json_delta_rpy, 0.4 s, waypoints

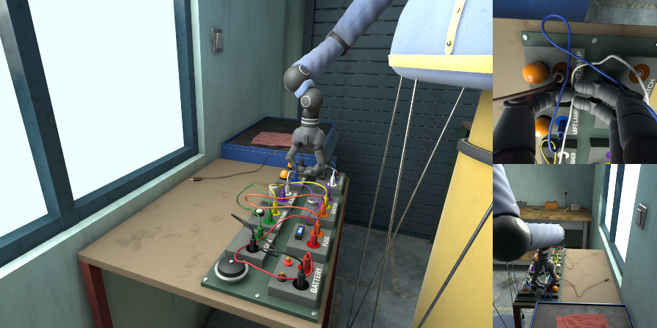R 281 -384 39, 1 0 -100, -88 48 0, 0, tips 0 -13 159, 15 9 160, -15 8 160. Base. Camera 600 581 453, -10 -93 -36, -99 10 1

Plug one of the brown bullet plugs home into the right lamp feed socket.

{"arm": {"position": {"x": -10.1, "y": 1.6, "z": 11.2}, "thumb": {"thumb_x": 0.0, "thumb_y": 7.5, "thumb_z": -0.5}, "index": {"index_x": 0.0, "index_y": -6.5, "index_z": 0.1}, "middle": {"middle_x": 0.0, "middle_y": -5.0, "middle_z": 0.0}}}
